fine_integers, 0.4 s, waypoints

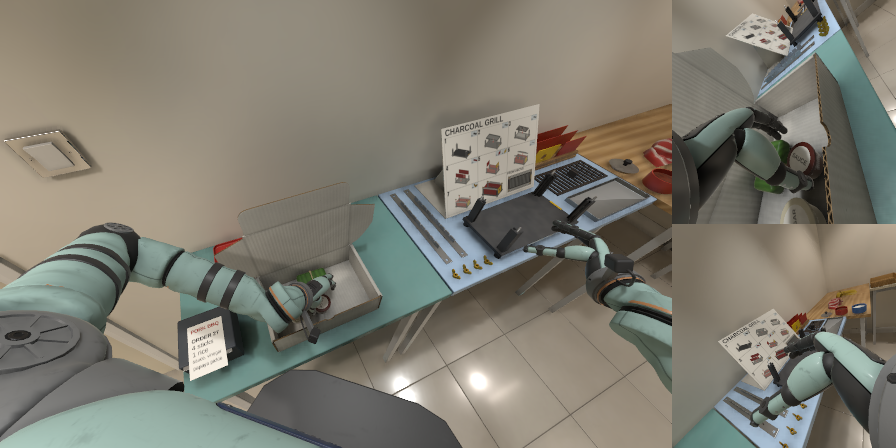R 477 -276 292, 59 69 -43, 77 -64 2, 81, tips 13 -10 103, 18 89 104, 3 90 105. L 344 137 54, 12 -1 -99, -94 31 -12, 66, tips 13 1 105, 18 -77 106, 4 -77 106. Base. Head 16 49. Camera 70 21 691, 62 18 -76, 28 -96 0
47678,-27641,29198,-21111,-10044,-13527,8060,1267,-1043,10328,1780,8905,10425,341,8968,10526,34363,13706,5435,-17899,24686,-1223,6594,1313,120,10463,1785,-7731,10577,356,-7737,10570,0,0,0,2806,8541

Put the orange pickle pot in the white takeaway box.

47666,-27647,29217,-21110,-10040,-13528,8060,1258,-1031,10331,1785,8895,10429,337,8960,10529,37136,13064,19385,-16575,26765,-2489,6543,1316,22,10473,1779,-7802,10568,361,-7819,10565,-6,-6,-1,2806,8531
